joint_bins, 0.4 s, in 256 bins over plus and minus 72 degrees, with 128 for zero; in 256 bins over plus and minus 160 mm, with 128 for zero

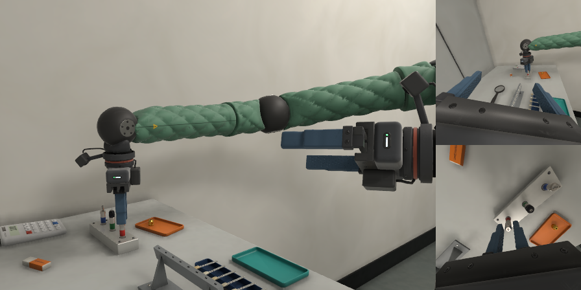R joints 78 9 -77 52 -106 91 -144, 1008 14 76, 0 0 -100, 10 -100 0, 21. L joints 7 85 -15 132 -7 -13 -115, 688 365 284, 86 -51 -7, -49 -78 -40, 110. Torso joints 640. Camera 832 870 376, -5 -99 -16, -100 5 0

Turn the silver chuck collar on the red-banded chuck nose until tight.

128 128 128 128 128 128 128 21 128 128 128 128 128 128 128 255 128
